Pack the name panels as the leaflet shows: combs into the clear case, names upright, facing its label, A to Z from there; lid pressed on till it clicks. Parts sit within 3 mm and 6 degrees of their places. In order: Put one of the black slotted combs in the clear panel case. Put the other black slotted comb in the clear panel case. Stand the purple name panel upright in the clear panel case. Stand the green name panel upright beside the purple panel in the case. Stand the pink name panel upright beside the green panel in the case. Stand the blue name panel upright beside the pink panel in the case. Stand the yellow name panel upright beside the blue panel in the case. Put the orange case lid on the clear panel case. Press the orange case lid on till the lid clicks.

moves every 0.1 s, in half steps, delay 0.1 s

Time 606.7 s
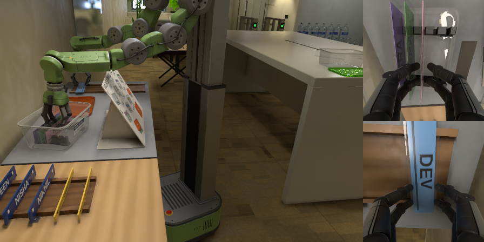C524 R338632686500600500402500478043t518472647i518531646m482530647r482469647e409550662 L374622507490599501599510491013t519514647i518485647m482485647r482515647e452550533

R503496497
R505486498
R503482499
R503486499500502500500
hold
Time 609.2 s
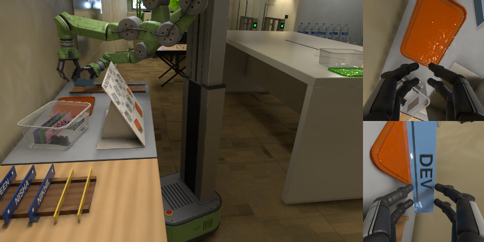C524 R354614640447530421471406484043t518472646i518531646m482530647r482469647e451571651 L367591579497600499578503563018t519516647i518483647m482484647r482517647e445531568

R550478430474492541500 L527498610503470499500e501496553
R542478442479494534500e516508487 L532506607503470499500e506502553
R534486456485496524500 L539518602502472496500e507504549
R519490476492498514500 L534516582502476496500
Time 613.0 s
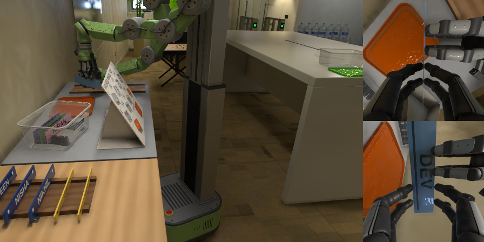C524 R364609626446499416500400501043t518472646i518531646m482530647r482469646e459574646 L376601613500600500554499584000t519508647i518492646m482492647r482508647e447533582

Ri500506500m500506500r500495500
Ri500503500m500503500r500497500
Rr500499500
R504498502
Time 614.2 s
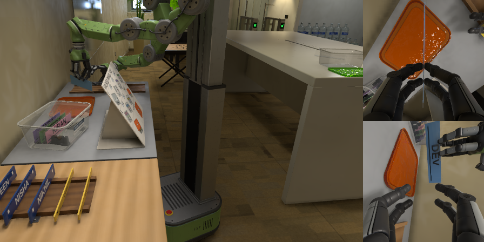C524 R372612647444530423471406485048t518468646i518532646m482531646r482468646e462571646 L370597593501600499570501571000t519508647i518492646m482493647r482508647e445533573

R514508578531516454500t500499500m500502500 L481480383498532499500e492508449
R514508578531518454500i500503501 L486480385497532501500
R517506577531520454500 L492482383498532499500
R517504573532520455500 L499484382498532499500
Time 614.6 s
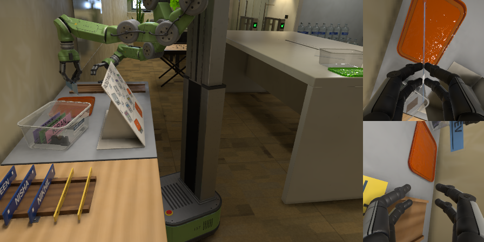C524 R374615663450562439441424472050t518467646i518533647m482533646r482467646e461567647 L367594569500600497585501553000t519508647i518492646m482493647r482508647e444534562

R517506571532520455500 L506490381500530500500
R516506568532522455500 L510494380500530500500
R520504565533522458500 L515494380500530500500
R519504563533522458500e477494514 L520496382501530498500e505502469
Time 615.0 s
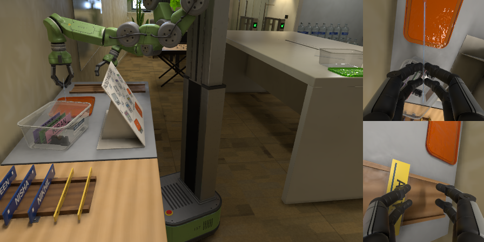C524 R378617678465586462417453469051t518467646i518533647m482533646r482467646e457564650 L368592544500600498594501533000t519508647i518492646m482493647r482508647e445536550

R519506558535522459500 L526496383501530498500
R516506553535524459500 L532496385501532498500
R516508544534524460500 L537498388502534501500
R513512536532520466500 L540504393502534501500
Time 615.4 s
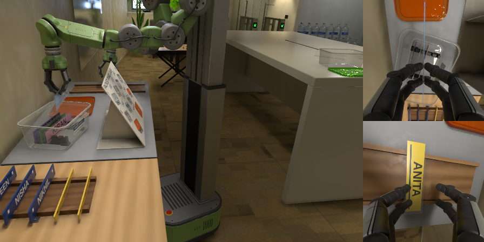C524 R382620690488599488404486476051t518467646i518533647m482533646r482467646e452562652 L374592520500600499599500510000t519508647i518492646m482493647r482508647e449538539

R510524522524514475500 L537522414500532500500
R505532509514508487500 L531542439500526500500
R504532502 L518566469500516500500
R502522501 L507580488
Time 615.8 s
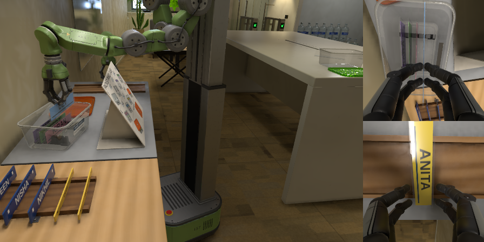C524 R383626693500600500402500482051t518467646i518533647m482533646r482467646e449564652 L380601507500600500600500492000t519508647i518492646m482493647r482508647e453544533

R502510501 L503572499
L502554501
L502528501
hold
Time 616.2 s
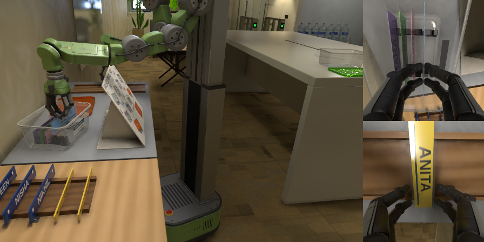C524 R383627693500600500402500482051t518467646i518533647m482533646r482467646e449564652 L380613506500600500600499491000t519508647i518492646m482493647r482508647e453548533

R503498499
L504498502
hold
hold
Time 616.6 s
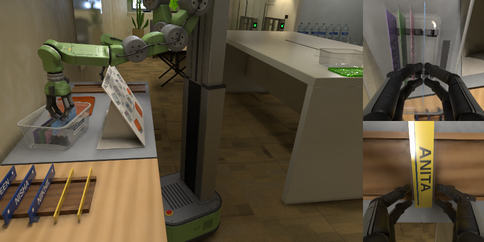C524 R383627693499600500402499482051t518467646i518533647m482533646r482467646e449564652 L380613507500600499600500492000t519508647i518492646m482493647r482508647e453548533

L502500501i500516492r500483492
L500504500502502501500
L497508501504504502500
L500508500
L502508501
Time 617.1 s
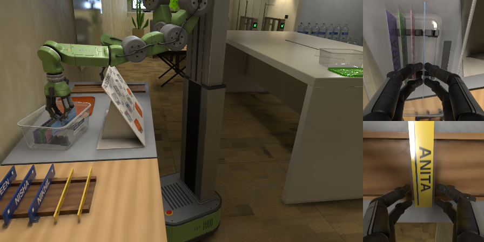C524 R383627693499600500402499482051t518467646i518533647m482533646r482467646e449564652 L379614507500600501599500490000t519508647i518492646m482493647r482508647e452548533

L503510499
L503510499
L504508500499500502500
L504508500500500504500
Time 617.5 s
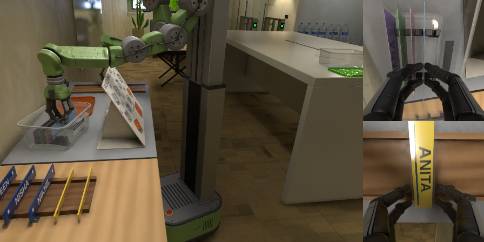C524 R383627693499600500402499482051t518467646i518533647m482533646r482467646e449564652 L379616507499600501599501490000t519508647i518492646m482493647r482508647e452549533

L504510500501500507500
L505510498501500507500
L506510501501500507500
L504510500501500507500
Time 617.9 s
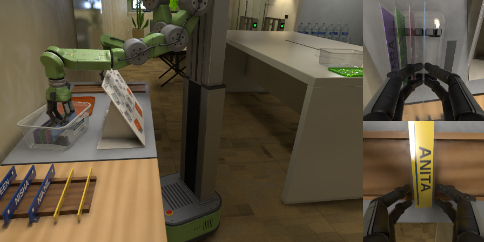C524 R383627693499600500402499482051t518467646i518533647m482533646r482467646e449564652 L379619507495600501599505490000t519508647i518492646m482493647r482508647e455552533

L504512500501500507500
L503510499499500506500
L504508500
hold
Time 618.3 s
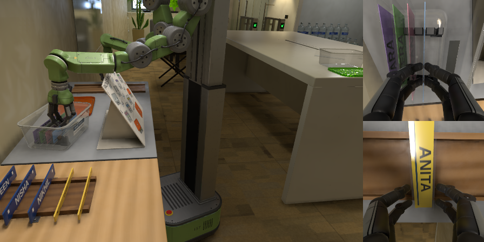C524 R383627693499600500402499482051t518467646i518533647m482533646r482467646e449564652 L379621507491600501599509490000t519508647i518492646m482493647r482508647e457554534

L503502499
hold
hold
R503500499 Lt500493497i500510496m500510496r500490496
R503504499 Lt500499499i500502499m500502499r500498499
